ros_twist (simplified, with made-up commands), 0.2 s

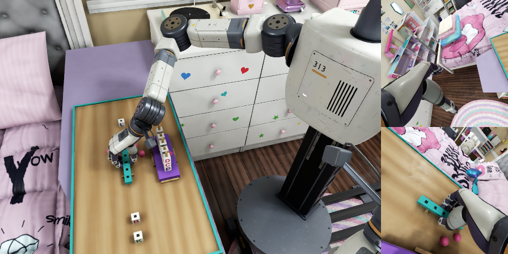R 574 -366 778, 0 0 -100, 91 -42 0, 21, tips 15 29 124, 21 64 125, 4 64 125, -12 63 122, -28 64 109. L 575 244 1093, 0 0 -100, -100 0 0, 96, tips 15 12 123, 21 -106 124, 4 -106 125, -13 -107 122, -28 -104 102. Base. Camera 779 212 1546, -45 -53 -72, -77 64 1

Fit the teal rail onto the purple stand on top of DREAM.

right_twist: {linear: {x: 0.000, y: -0.001, z: -0.003}, angular: {x: 0.00, y: 0.00, z: 0.00}}
right_gripper: {position: 0.003}
right_thumb: {thumb_x: 0.002, thumb_y: 0.043, thumb_z: -0.009}
right_index: {index_x: 0.000, index_y: -0.021, index_z: -0.009}
right_middle: {middle_x: -0.001, middle_y: -0.015, middle_z: -0.002}
right_ring: {ring_x: 0.000, ring_y: 0.000, ring_z: 0.000}
right_little: {little_x: 0.000, little_y: -0.005, little_z: 0.000}
left_twist: {linear: {x: 0.000, y: 0.000, z: 0.000}, angular: {x: 0.00, y: 0.00, z: 0.00}}
left_gripper: {position: 0.096}
left_thumb: {thumb_x: 0.000, thumb_y: 0.000, thumb_z: 0.000}
left_index: {index_x: 0.000, index_y: 0.000, index_z: 0.000}
left_middle: {middle_x: 0.000, middle_y: 0.000, middle_z: 0.000}
left_ring: {ring_x: 0.000, ring_y: 0.000, ring_z: 0.000}
left_little: {little_x: 0.000, little_y: 0.000, little_z: 0.000}
cmd_vel: {linear: {x: 0.000, y: 0.000}, angular: {z: 0.00}}
